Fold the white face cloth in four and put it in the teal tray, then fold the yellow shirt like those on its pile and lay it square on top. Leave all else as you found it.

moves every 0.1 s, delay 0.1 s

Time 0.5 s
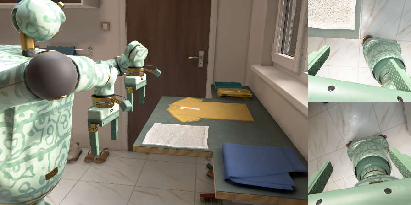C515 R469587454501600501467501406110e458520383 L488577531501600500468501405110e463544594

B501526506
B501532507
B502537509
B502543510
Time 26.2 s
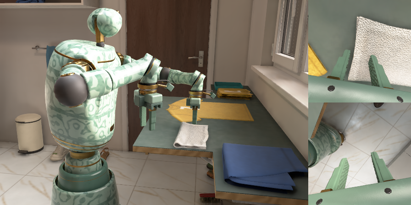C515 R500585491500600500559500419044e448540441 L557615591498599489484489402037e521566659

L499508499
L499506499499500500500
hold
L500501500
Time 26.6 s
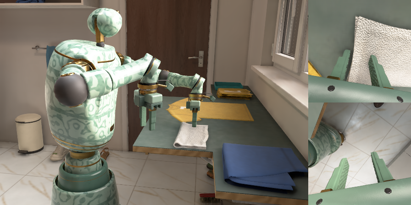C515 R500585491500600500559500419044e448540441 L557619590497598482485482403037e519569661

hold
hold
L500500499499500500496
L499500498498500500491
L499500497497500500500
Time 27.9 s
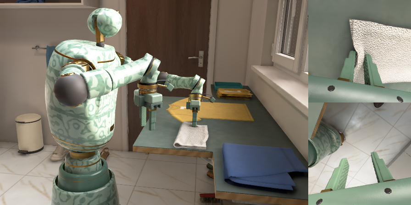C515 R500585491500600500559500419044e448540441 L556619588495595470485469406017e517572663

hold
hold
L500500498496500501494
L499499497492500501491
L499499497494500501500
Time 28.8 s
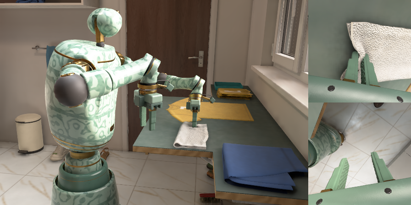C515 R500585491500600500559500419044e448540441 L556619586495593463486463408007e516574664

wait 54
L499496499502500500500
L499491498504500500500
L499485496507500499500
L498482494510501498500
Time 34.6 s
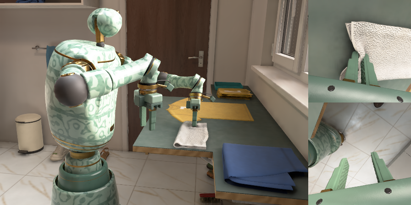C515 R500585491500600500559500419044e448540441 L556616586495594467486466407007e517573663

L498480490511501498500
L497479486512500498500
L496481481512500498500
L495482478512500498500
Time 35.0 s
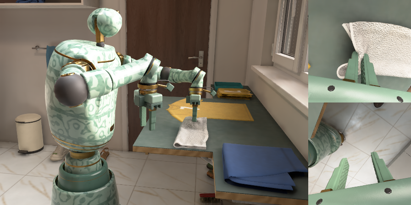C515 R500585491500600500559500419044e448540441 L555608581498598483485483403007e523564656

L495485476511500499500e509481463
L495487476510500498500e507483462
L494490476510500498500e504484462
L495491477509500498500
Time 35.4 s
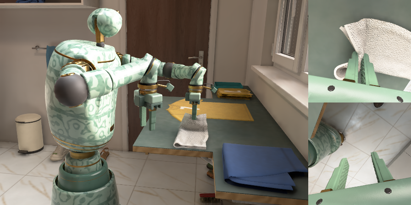C515 R500585491500600500559500419044e448540441 L553602571500600498484498401007e527555640

L495494480507500499500
L496497485505500499500
L498498493503500499490
hold
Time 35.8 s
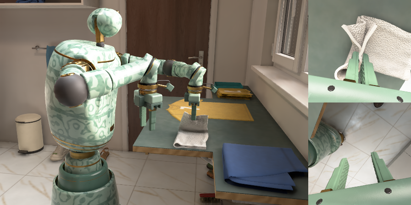C515 R500585491500600500559500419044e448540441 L551600563501600508484508402005e527550628

L500499500
hold
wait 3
L499500497
L498500492
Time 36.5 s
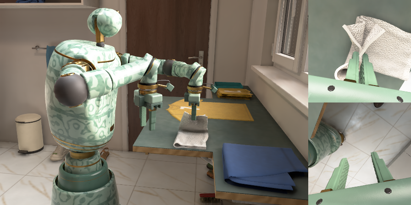C515 R500585491500600500559500419044e448540441 L551600563502600508484509402005e527550626

L496500485501500500500
L495500480502500500500
L495501478502500499500
L495502477
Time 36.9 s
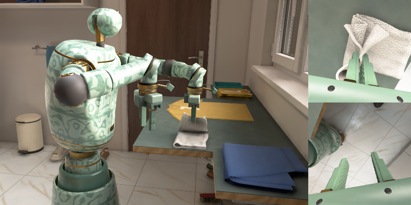C515 R500585491500600500559500419044e448540441 L550601557501600510485510402005e526549620

L495503477501500499500
L495504477502500499500
L495505477
L495507477502500500500
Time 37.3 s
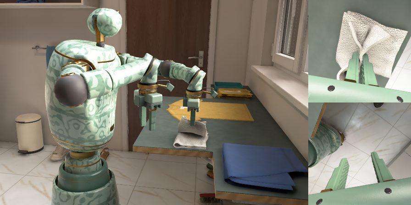C515 R500585491500600500559500419044e448540441 L548602548502599512485512402005e522549609

L496511479502500500500
L496513482502500499500
L497516486502500499500
L497517489502500499500
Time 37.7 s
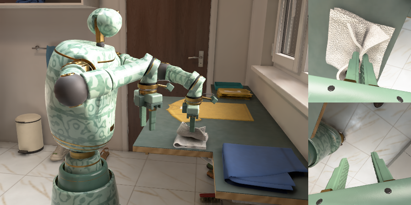C515 R500585491500600500559500419044e448540441 L547607539502599515485515402005e516551597

L498515493
L499511496501500499500
hold
L499501500
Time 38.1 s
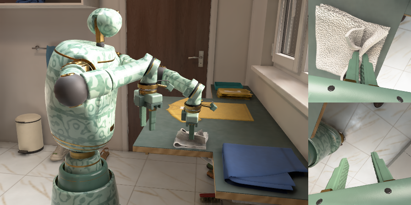C515 R500585491500600500559500419044e448540441 L546613535502599517485517403005e511554590

hold
hold
hold
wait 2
L500500500500500500510
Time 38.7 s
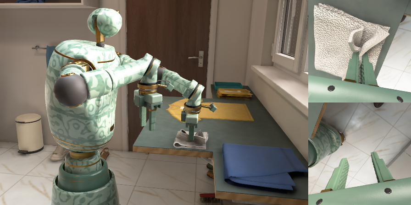C515 R500585491500600500559500419044e448540441 L546613535503599517485517403005e511554590

L500500500500500500529
L499499500
L499498500499500500520
L500498501
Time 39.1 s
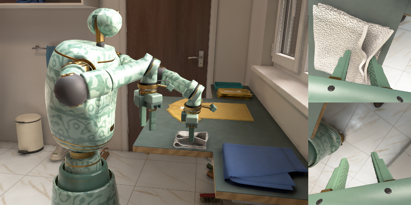C515 R500585491500600500559500419044e448540441 L546613535503599517485517403049e511554590

L500497502499500500506
L500495501498500500500
L499491501497500501500
L499486502497500501500
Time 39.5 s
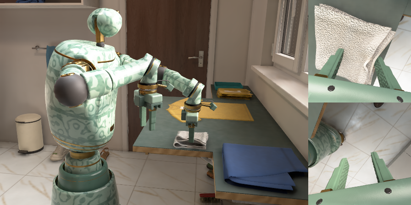C515 R500585491500600500559500419044e448540441 L546612535503599514485514402060e513554592

L500482503497500501500
L500481503496500500500
L500484504496500501500
L501490506495500501500
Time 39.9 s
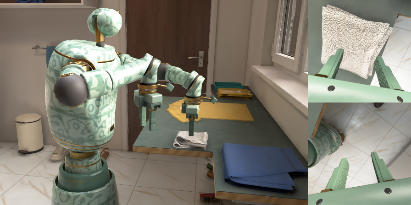C515 R500585491500600500559500419044e448540441 L546605536502600509485509402060e517551597

L501495507494500501500
L501498512493500501500
L502500516493500502500
L504501521493500502500
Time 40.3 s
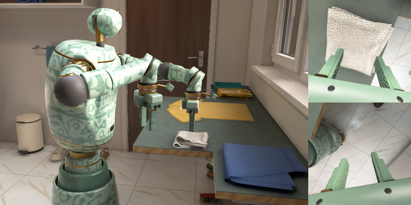C515 R500585491500600500559500419044e448540441 L547603540501600500485500401060e521551606

L505500525492500502500
L506500530492500501500
L506501531493500501500
L505502529494500502500
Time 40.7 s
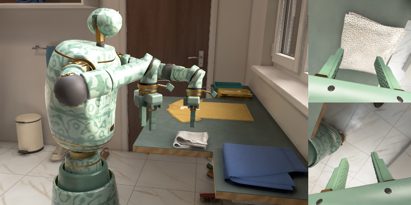C515 R500585491500600500559500419044e448540441 L549603551499599488485488402060e526555623

L504501523495500502500
L502500513
hold
L499499500
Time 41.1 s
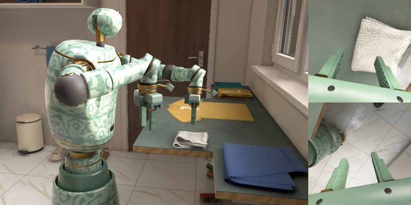C515 R500585491500600500559500419044e448540441 L551604559497598483485482403060e526558635

hold
L500500500
L500502499499500499500
L499504497498500497497
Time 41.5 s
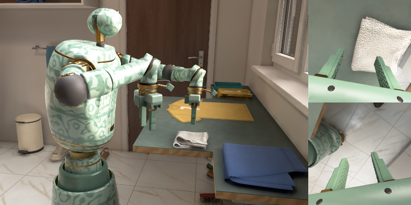C515 R500585491500600500559500419044e448540441 L551604559497598483485483403060e526558635

L498507496496499496500
L498510495495499495500
L499512495495499495497
L499512495495498494495
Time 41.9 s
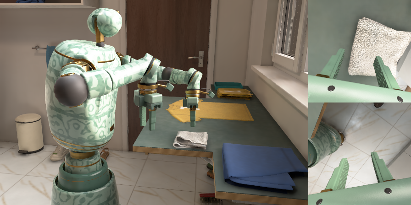C515 R500585491500600500559500419044e448540441 L551607557503597477485478404054e526562637

L499512495494498494500e495519507
L499513497494499495500
L500513499496499496500
L500512499
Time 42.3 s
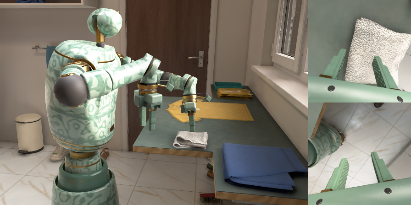C515 R500585491500600500559500419044e448540441 L550613556511595470485472405052e524569640

L499510499
L499507500
L500503501
hold
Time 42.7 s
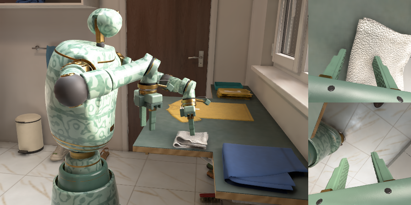C515 R500585491500600500559500419044e448540441 L550617555513594470485472405052e523572641

L500500500
hold
L499499500500500500494
L499499499498500500500
L499499497496500500494
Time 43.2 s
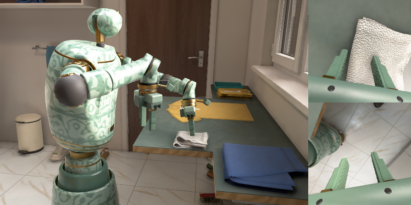C515 R500585491500600500559500419044e448540441 L550617555513594469485471405046e522572641

L499500496495500501500
L499499497494500501492
L500499497494500501500
L499499497493500501495
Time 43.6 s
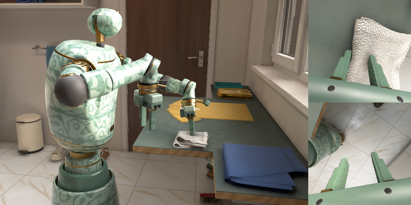C515 R500585491500600500559500419044e448540441 L550617554512592462485464408032e522574642

L499500496491500501500
L499500496490500501493
L499499496490500502500
L499499496491500502494
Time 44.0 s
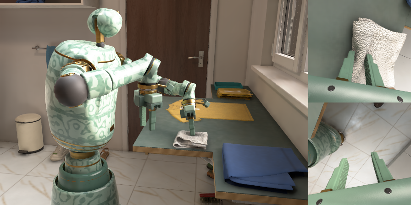C515 R500585491500600500559500419044e448540441 L550617552510587451486452413021e519578646

L499498496
L499498497498500500492
L499498497
hold
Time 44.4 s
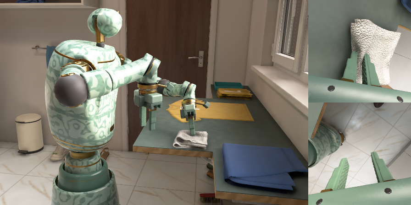C515 R500585491500600500559500419044e448540441 L550616551509583445487447416011e518580647

hold
L500500500500500500495
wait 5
L499496499501500500500
L499492499
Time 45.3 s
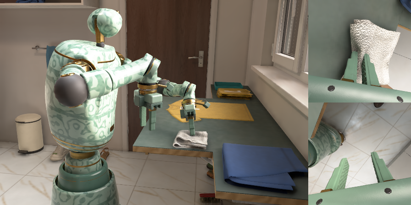C515 R500585491500600500559500419044e448540441 L550616551509583446487447416010e518580647

L499487499502501499500
L500483500502502499500
L500478500503502499500
L500475500504502499500
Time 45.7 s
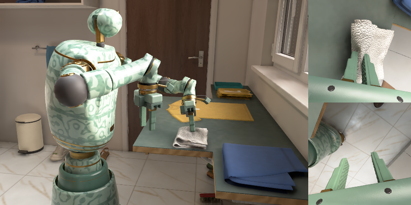C515 R500585491500600500559500419044e448540441 L550610550509585448485449415010e520577646

L499472502505501498500
L500469505507500499500
L501466510509499499500
L503463515510498499500
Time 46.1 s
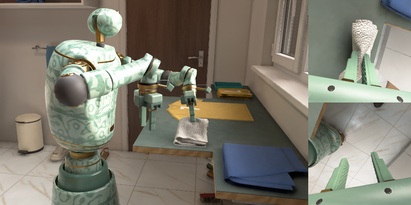C515 R500585491500600500559500419044e448540441 L550598552510589455483457411010e524568644

L503463521511497499500
L504465525511497499500
L505471527511497499500
L505478528510497500500
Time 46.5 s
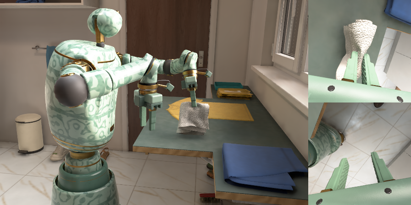C515 R500585491500600500559500419044e448540441 L552583561513594468486470406010e527552645

L504485527508497500500
L504489527506497500500
L504492527504497500500
L504493528504497500500e496495517
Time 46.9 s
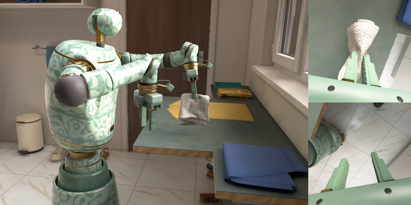C515 R500585491500600500559500419044e448540441 L554577572515597479490480403010e527543650

L504494530504497500500
L504493530503497500500
L505494532503497500500
L505494533504497500500
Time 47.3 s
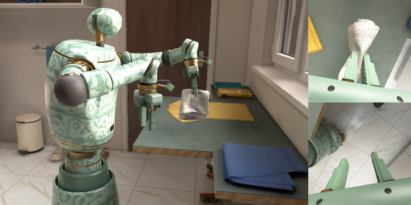C515 R500585491500600500559500419044e448540441 L555574584515597483494484402010e525541658

L505494535504497500500
L505495536504497500500
L505495537503496500500
L506496538503496500500
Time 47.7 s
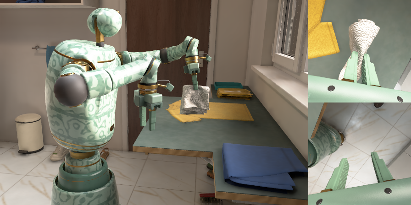C515 R500585491500600500559500419044e448540441 L558572599516598488498489401010e521538668

L506496539504497499500e489501522
L506496541504497499500
L506497543504496500500
L506497544504496500500
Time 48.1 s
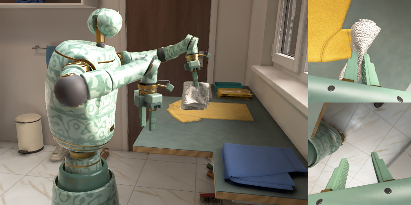C515 R500585491500600500559500419044e448540441 L560571616518598493503493400009e516538678

L505498542503497500500
L506498541503497500500
L506499538503497500500
L505499534503497500500
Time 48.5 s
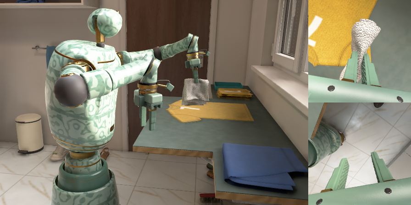C515 R500585491500600500559500419044e448540441 L563570634517598498507497400009e510538687

L504499529
L503499524502498499500
L502500519
L501500514502499500500
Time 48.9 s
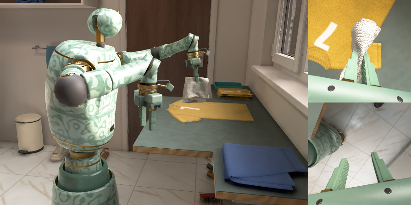C515 R500585491500600500559500419044e448540441 L565570645518598501510499400009e505538692

L501499508
L500499502
hold
hold
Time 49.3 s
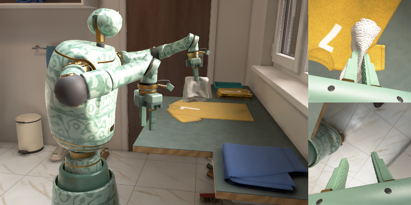C515 R500585491500600500559500419044e448540441 L565570648518598502510500401009e504538693

hold
hold
hold
hold
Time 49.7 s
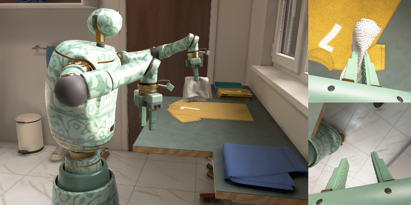C515 R500585491500600500559500419044e449540441 L565570648518598502510500401009e504538693

L500499500500499500500
hold
hold
hold
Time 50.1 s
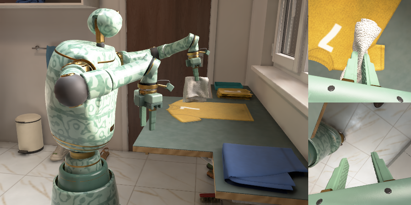C515 R500585491500600500559500419044e449540441 L565570648518598502511500401009e504538693

hold
hold
hold
hold
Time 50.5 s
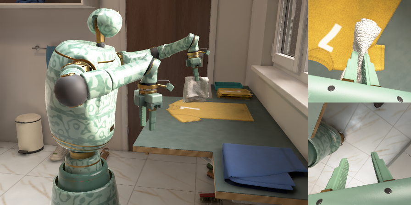C515 R500585491500600500559500419044e448540441 L565570648518598502511500401009e504538693

hold
hold
hold
hold
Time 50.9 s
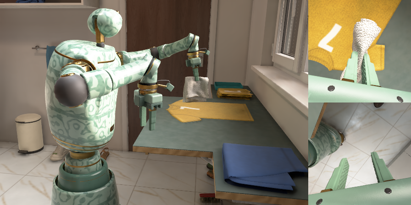C515 R500585491500600500559500419044e448540441 L565570648518598502511500401009e504538693

hold
hold
hold
hold
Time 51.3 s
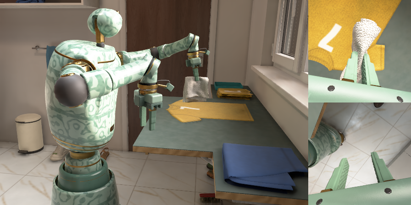C515 R500585491500600500559500419044e448540441 L565570648518598502511500401009e504538693

B500501500
B500504499
B499508497
L499500501 B498512496
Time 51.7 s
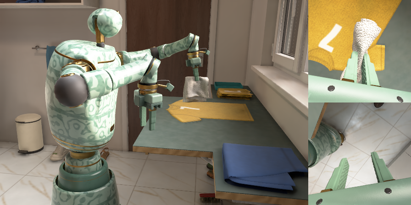C515 R500585492500600500559500419044e448540442 L565570649518598502510500401009e504538693

B497516494
B497520493
B497523492
B497527491
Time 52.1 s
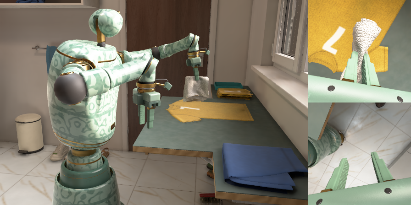C515 R498585498500600500557500418044e446540448 L566570653518598502509500400009e506538698

B496531489
B495534488
B495537487
B495540486
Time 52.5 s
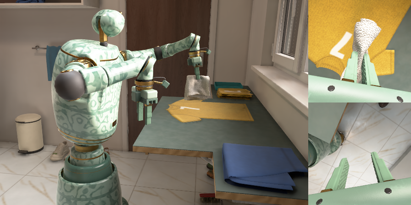C515 R496585509500600500554500416044e442540460 L569570662518598501506500400009e510538708

B494544485
B493547484
B493549484
B493552482
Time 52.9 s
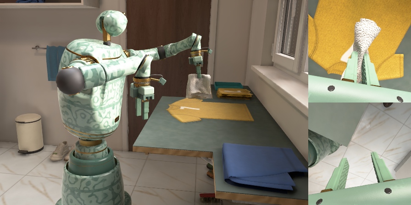C515 R493585524500600500551500414044e438540477 L573570674518598500501500400009e516538722

B494554481
B493557480
L500500501500501500500 B493558480
B492560480
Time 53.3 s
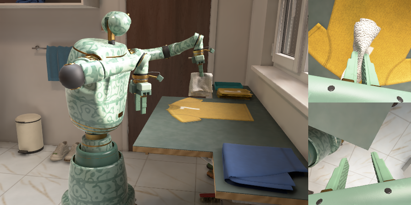C515 R491585543500600500546500411044e433540498 L579570688518598500496500400009e524538739

B492561480
B492563479
B492563478
B492564478
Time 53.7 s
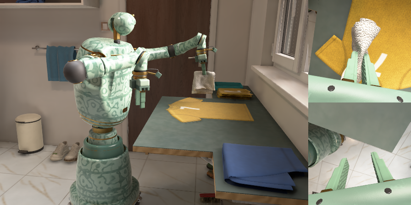C515 R489585565500600500540500408044e429540524 L586570705518598498489500401009e535539758

B492565478
B492565478
B492565478
B492564478
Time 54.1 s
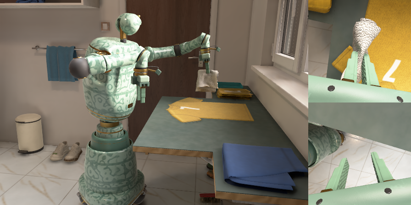C515 R489585588500600500534500406044e426540550 L595570721518598497483500401009e547538778

B492563478
B492562478
B492562478
B492561479
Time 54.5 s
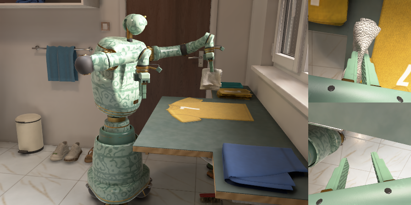C515 R490585610500600500528500404044e425540577 L605570735517598496477500403009e561538796

B492559480
B493557481
B493555481
B493552482
